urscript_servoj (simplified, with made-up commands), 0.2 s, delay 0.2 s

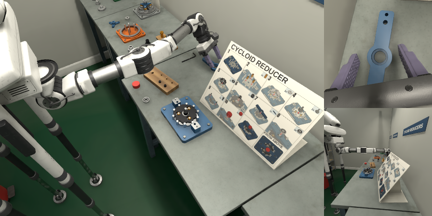R joints 10 94 -99 39 66 -88 -87, 991 13 49, 27 -48 -83, -88 -47 -1, 67. Torso joints 596. Base. Camera 411 -754 846, 21 60 -77, 90 -42 -9
servoj([0.1660, 1.6378, -1.7208, 0.6850, 1.1446, -1.5382, -1.5263])
rq_move(99)
set_torso([0.596])
set_base([0.000, 0.000, 0.0000])

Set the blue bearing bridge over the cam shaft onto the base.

servoj([0.1376, 1.5997, -1.7229, 0.6261, 1.1300, -1.5175, -1.5369])
set_base([0.000, 0.000, -0.0001])
